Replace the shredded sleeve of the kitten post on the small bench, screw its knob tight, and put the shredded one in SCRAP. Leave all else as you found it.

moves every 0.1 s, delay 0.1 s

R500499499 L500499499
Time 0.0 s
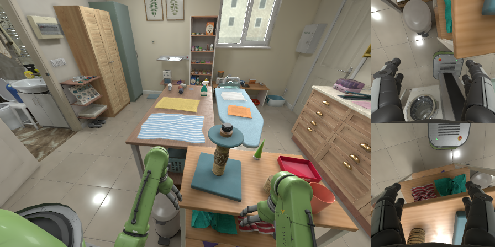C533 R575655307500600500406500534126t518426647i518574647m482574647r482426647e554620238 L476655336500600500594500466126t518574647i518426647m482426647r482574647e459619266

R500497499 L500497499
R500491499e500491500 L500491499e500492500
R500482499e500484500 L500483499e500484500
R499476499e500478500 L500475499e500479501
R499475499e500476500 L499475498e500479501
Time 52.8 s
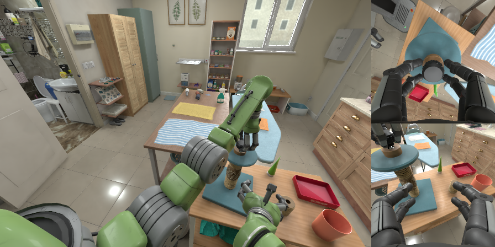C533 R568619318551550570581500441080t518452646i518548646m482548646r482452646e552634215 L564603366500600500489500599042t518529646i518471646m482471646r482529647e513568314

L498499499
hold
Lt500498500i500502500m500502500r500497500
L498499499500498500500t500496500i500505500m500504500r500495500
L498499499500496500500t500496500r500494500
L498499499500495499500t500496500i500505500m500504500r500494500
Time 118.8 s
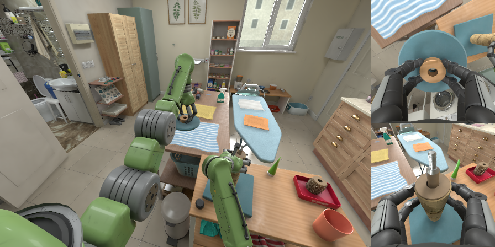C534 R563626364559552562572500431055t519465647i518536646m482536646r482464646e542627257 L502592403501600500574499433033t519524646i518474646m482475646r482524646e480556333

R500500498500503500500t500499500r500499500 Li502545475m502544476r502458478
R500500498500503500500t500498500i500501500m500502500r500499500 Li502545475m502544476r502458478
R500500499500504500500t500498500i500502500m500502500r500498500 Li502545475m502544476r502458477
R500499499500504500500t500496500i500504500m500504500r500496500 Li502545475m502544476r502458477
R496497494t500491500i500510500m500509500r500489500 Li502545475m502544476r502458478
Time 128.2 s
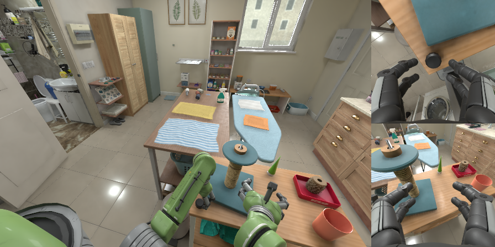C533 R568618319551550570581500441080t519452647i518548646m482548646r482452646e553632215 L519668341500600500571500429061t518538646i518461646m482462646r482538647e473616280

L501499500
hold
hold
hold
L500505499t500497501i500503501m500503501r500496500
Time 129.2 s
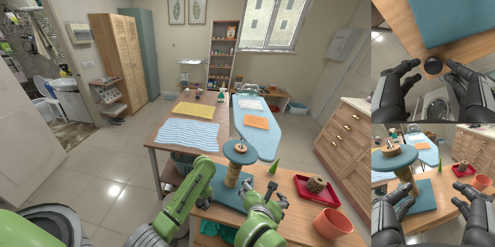C533 R568617319551550570581500441080t519452647i518548646m482548646r482452646e553631215 L519675342500600500571500429049t518532647i518467647m482467647r482532647e473619280

L499513499t500497499i500504499m500504499r500496499
L499508499t500503501i500496501m500496501r500505501
Lt500506502i500491503m500491503r500509503
Li500495501r500506501
Lm500498500r500502500
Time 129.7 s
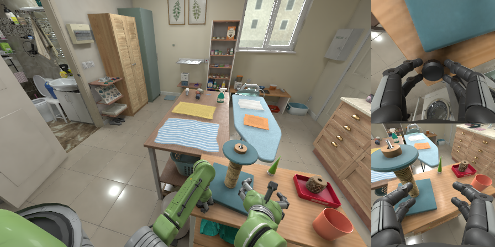C533 R568617319551550570581500441080t519452647i518548646m482548646r482452646e553631215 L519680342500600500571500429044t518530647i518470647m482470647r482530647e473622280

hold
Lt500497500i500503500m500504500r500497500
Lt500495500i500505500m500505500r500495500
Lt500495500m500505500r500495500
Lt500495500i500505500m500505500r500495500
Lt500495500i500505500m500505500r500495500
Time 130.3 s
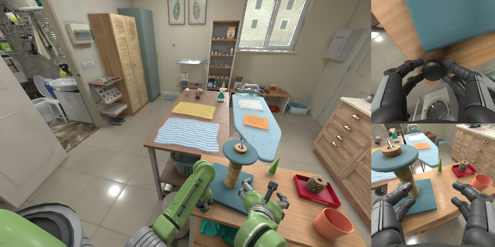C533 R568617319551550570581500441080t519452647i518548646m482548646r482452646e553631215 L519680342500600500571500429036t518526647i518473646m482473647r482527647e473622280

Lt500495500i500505500m500505500r500495500
Lt500495500i500505500m500505500r500495500
Lt500499500i500501500m500501500r500495500
Lt500496498i500505498m500505498r500495498
Lt500491497i500513496m500513496r500489496
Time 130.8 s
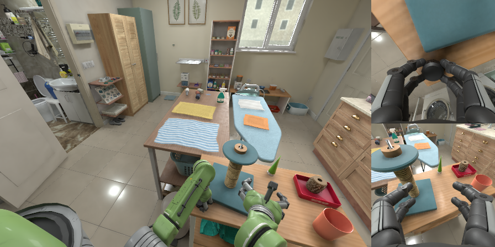C533 R568617319551550570581500441080t519452647i518548646m482548646r482452646e553631215 L519680342500600500571500429028t518521647i518477647m482477647r482521647e473622280

Lt500487495i500518493m500519493r500484493
Lt500490497i500514496m500515495r500487496
Li500513496
Lr500488496
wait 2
Re501495496 L500491499e500491500
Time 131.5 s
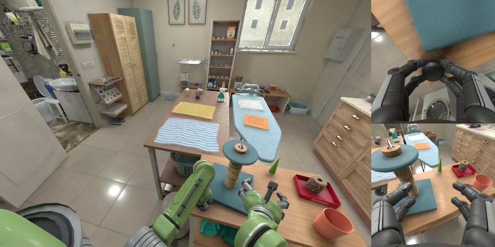C533 R568617319551550570581500441080t519452647i518548646m482548646r482452646e553631215 L519680342500600500571500429024t519519647i518479646m482480646r482520646e473622280

L500482500e501488501
L499471505
L499464512500499500500
L499461523500497500500t500490496i500514495m500514495r500487495
L499463533500497500500
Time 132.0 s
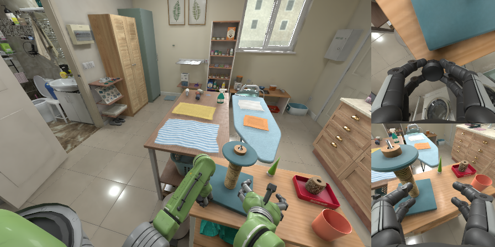C533 R568619319551550570581500441080t519452647i518548646m482548646r482452646e553631214 L519670345500600501571500430024t519519647i518479646m482480646r482520646e474617283

L499464539500497500500
L499465541500497500500
L499463541500496500500
L500462539501496500500t499489496i500516494m500516494r500485495
L503459535501497500500t499488495i500518493m500518493r500483494e512470533
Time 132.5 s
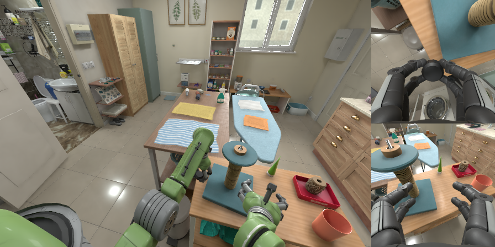C534 R568619319551550570581500441080t519452647i518548646m482548646r482452646e553631213 L519651365500600499576500435023t519519646i518479646m482480646r482520646e481603300

L506456532501497500500t499487495i500519493m500519493r500482494e513471533
L510454527501497500500e513470531
L513452522501496499500e514468527
Re500500500 L516450517501496499500e514462521
L520449511501497500500
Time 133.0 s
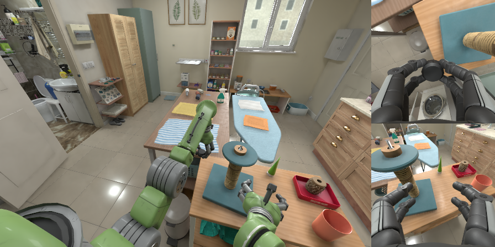C534 R568619318551550570581500441080t519452647i518548646m482548646r482452646e553631213 L524628382500600499580500440023t518519646i518480646m482480646r482519646e489586316

Re499501501 L524451504501497500500e518460512
L529454497501497499500
L535461489501497499500
L538467482501496500500
Re499501501 L540476475501496500500e523482492
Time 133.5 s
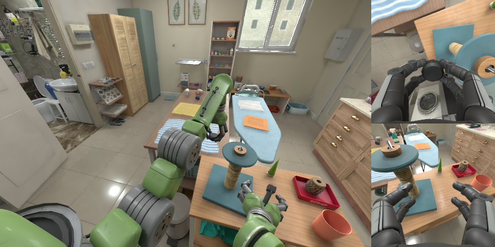C534 R568620318551550570581500441080t519452647i518548646m482548646r482452646e553632213 L539605383500600500583500445023t518519646i518480646m482480646r482519646e498564321

L541483470500497499500
L539489470500497499500
L533492473500497500500
L523499480500497500500e514500492
L514505487
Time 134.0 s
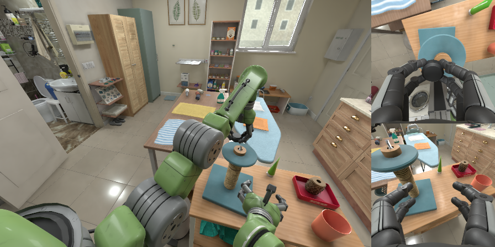C533 R568620318551550570581500441080t519452647i518548646m482548646r482452646e553632213 L560596369499600500587500450023t518519646i518480646m482480646r482519646e509555314

L505509494500499499500
L500507498
L498505499
hold
hold
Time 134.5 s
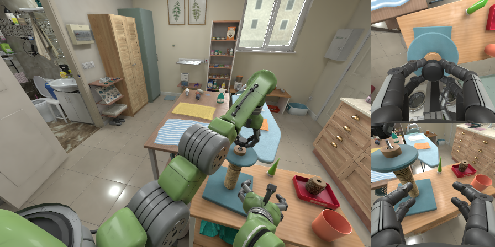C534 R568620318551550570581500441080t519452647i518548646m482548646r482452646e553632213 L564599366500600500588500452023t518519646i518480646m482480646r482519646e511558313

hold
hold
hold
L497499499
hold
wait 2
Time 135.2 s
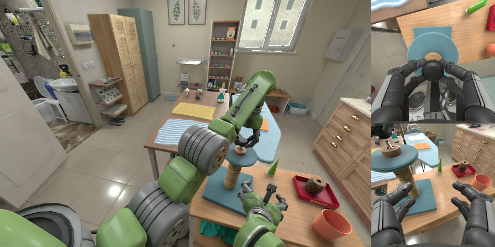C534 R568620318551550570581500441080t519452647i518548646m482548646r482452646e553632213 L564599366500600500588500452023t518519646i518480646m482480646r482519646e511558313

hold
L498501499
L498503499
L498504499
L498504499
L498503499
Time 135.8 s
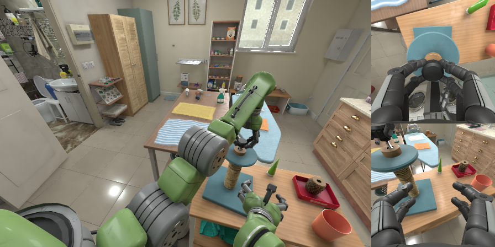C534 R568620318551550570581500441080t519452647i518548646m482548646r482452646e553632213 L564601366500600500588500452023t518519646i518480646m482480646r482519646e511560313

L498503499
L498503499
L498504498
L498504498
L498504499
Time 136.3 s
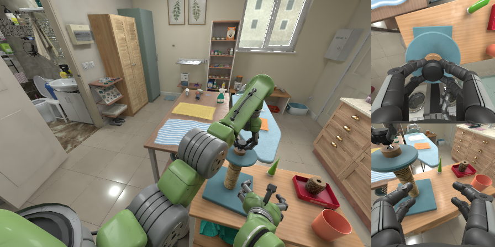C533 R568620318551550570581500441080t519452647i518548646m482548646r482452646e553632213 L564603366500600500588500452023t518519646i518480646m482480646r482519646e511561313

hold
Li501518493m501518493r501482493
L498501499
hold
L498501499500501500500
L498501499500504500500
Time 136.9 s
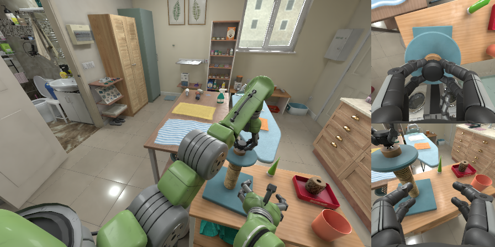C533 R568620319551550570581500441080t519452647i518548646m482548646r482452646e553632214 L564603366500600500587500452023t519519646i518480646m482480646r482519646e511562313

L498501499500508500500
L498501499500514500500
L498501499500520500500
L498501499500527501500e503509503
L498501499500535501500
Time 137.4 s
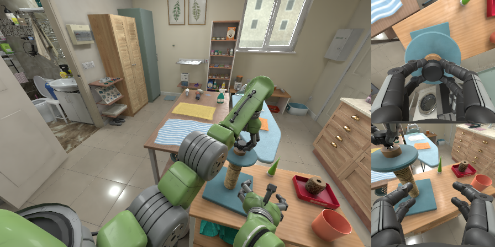C533 R568620319551550570581500441080t519452647i518548646m482548646r482452646e553632214 L564603366500600501573500432023t519519646i518480646m482480646r482519646e511563313

L498501499499545500500
L498501499499552500500
L498502499500555500500
L498502499500556500500i501518494m501518494r501482493e500505501
L498502499500556500500e500501501
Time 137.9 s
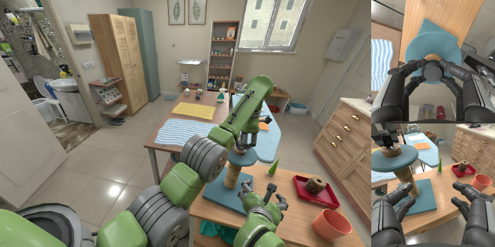C533 R568619319551550570581500441080t519452647i518548646m482548646r482452646e553632214 L564603366500600500482500402023t519519646i518480646m482480646r482519646e512567314

L498502499500555500500i501518493m501518493r501482493e500501501
L498502499500556500500i501518493m501518493r501482493e500501501
L499502499500556501500
L499502499500556501500i501518493m501518493r501482493e501501501
L499502499500556500500i501518493m501518493r501482493e500499500
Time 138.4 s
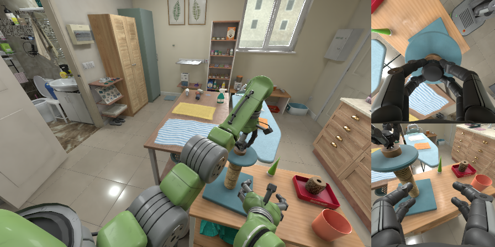C533 R568619319551550570581500441080t519452647i518548646m482548646r482452646e553632214 L564603366500600500410500456023t519519646i518480646m482480646r482519646e513567314

L499502499500556500500i501518494m501518493r501482493
Re500501501 L499502499500556501500i501518494m501518494r501482493e500501501
L499502499500556501500i501518493m501518493r501482493
Re500501501 L499502499499556500500i501518493m501518493r501482493e500500501
L498502499499556500500i501518493m501518493r501482493e499500500
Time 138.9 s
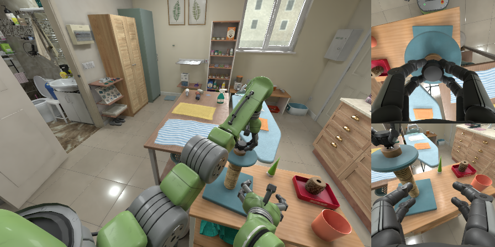C533 R568620319551550570581500441080t519452647i518548646m482548646r482452646e553633214 L564604366500600500423500563023t519519646i518480646m482480646r482519646e513567314

L498502499500556500500i501518494m501518494r501482493e500502500
L499502498500555500500i501518494m501518494r501482493e500502499
L499502498500556500500i501518494m501518494r501482493e500502500
L498502498500556500500i501518494m501518494r501482493e500502500
L498502498500556500500i501518493m501518493r501482493e500502500
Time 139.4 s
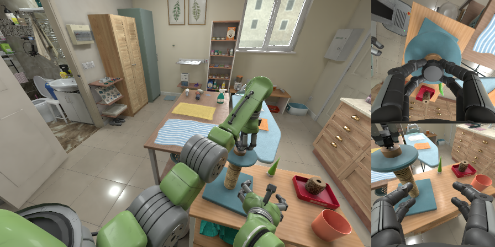C533 R568620319551550570581500441080t519452647i518548646m482548646r482452646e553633214 L564604366500600500505500600023t519519646i518480646m482480646r482519646e512567314

L498502498500556500500i501518494m501518493r501482493e500503500
L498502498500556500500i501518494m501518494r501482493e501504500
L498502499500556500500i501518494m501518494r501482493e501504500
L498502499500556500500i501518494m501518494r501482493e500503500
L498502498500556500500i502518493m502518493r502482493
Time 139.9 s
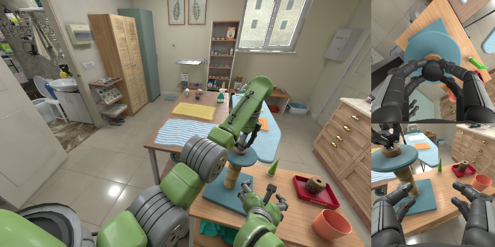C533 R568620318551550570581500441080t519452647i518548646m482548646r482452646e553633214 L564604366500600500588500547023t519519646i518480646m482480646r482519646e512567314

L498502499500552500500i502518493m502518493r502482493
L498502499500533500500i502518494m502518494r502482493
L498502499500512500500i502518494m502518494r502482493
L498502499i502518494m502518494r502482493
Li502518493m502518493r502482493
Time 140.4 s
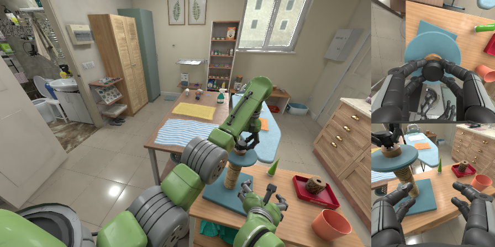C533 R568620319551550570581500441080t519452647i518548646m482548646r482452646e553633214 L564604366500600500599500488023t519519646i518480646m482480646r482519646e513569315

L498499499i502518493m502518493r502482493
Li502518493m502518493r502482493
Li502518494m502518494r502482493
Li502518494m502518494r502482493
L498500499t499489496i501515495m501515495r501485494
L498501499500499500500t500495499i501507498m501507498r501493498
L498502499500497500500t500501500i500500499m500500499r500501500
